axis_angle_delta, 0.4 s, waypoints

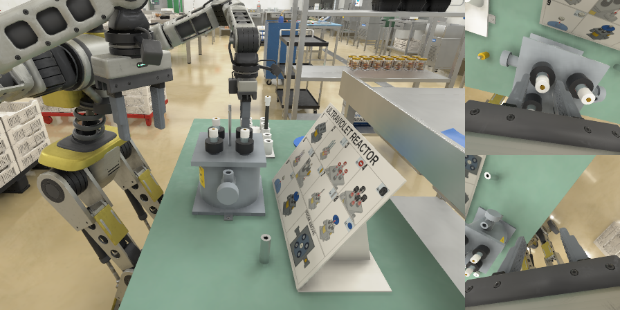R 356 -310 331, 0 0 -100, -43 -90 0, 58. L 444 50 227, 0 0 -100, 35 -94 0, 43. Base. Camera 641 -725 523, -26 85 -45, 96 29 1

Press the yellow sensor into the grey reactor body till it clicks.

right position: 0.0 0.0 0.0
left position: -1.2 1.8 2.9; rotation: 0.52 0.27 0.81 0.6
